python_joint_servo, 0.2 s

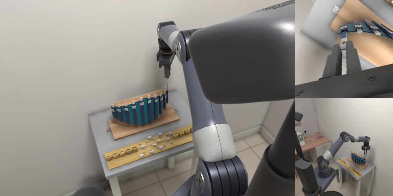R joints 35 56 49 -1 76 -61, 551 -344 239, -2 -1 -100, -45 89 0, 10. Torso joints 583. Base. Camera -66 370 976, 53 -50 -68, -71 -70 -4
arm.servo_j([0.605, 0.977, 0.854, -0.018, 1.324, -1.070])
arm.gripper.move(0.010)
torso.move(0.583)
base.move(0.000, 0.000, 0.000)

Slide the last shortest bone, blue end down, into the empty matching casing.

arm.servo_j([0.604, 0.979, 0.865, -0.018, 1.311, -1.068])
arm.gripper.move(0.000)
